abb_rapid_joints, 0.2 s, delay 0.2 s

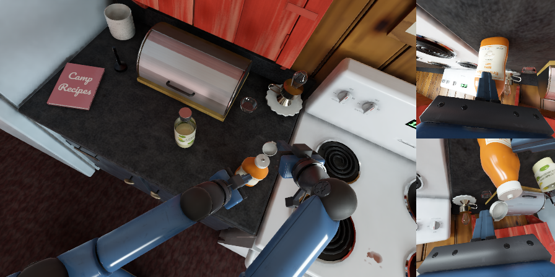R joints 14 62 49 32 -75 -41, 852 -290 222, 64 37 -67, -49 87 0, 0. L joints -35 55 41 -2 -41 2, 758 -250 117, 69 -46 -56, 55 83 0, 0. Torso joints 670. Camera 531 -156 756, 41 10 -90, 44 -89 10
T_ROB_R: MoveAbsJ [13.9,62.4,49.4,31.8,-75.5,-41.2], vmax, fine, tool0;
T_ROB_R: g_MoveTo 0.0;
T_ROB_L: MoveAbsJ [-34.8,54.9,41.4,-1.5,-40.6,1.6], vmax, fine, tool0;
T_ROB_L: g_MoveTo 0.0;
Set_torso [669.9];

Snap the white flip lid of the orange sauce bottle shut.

T_ROB_R: MoveAbsJ [13.9,61.0,55.8,31.3,-79.8,-38.5], vmax, fine, tool0;
T_ROB_L: MoveAbsJ [-34.7,54.9,41.5,-1.5,-40.7,1.6], vmax, fine, tool0;
T_ROB_L: g_MoveTo 0.9;
